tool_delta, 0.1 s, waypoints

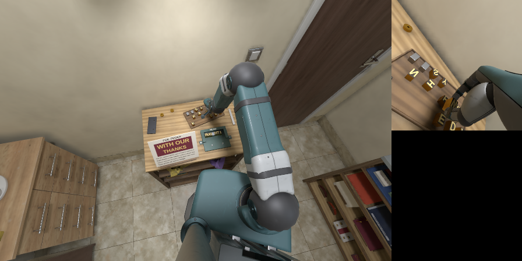R 84 869 584, 11 99 5, -33 -1 94, 8, tips 15 30 124, 15 63 125, 7 44 66. Base. Head 14 63. Camera 950, 0 89 45, 100 0 0

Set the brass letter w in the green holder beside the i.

R509406500497500500492t501508498i501493498m500501496 B500500500 E499500
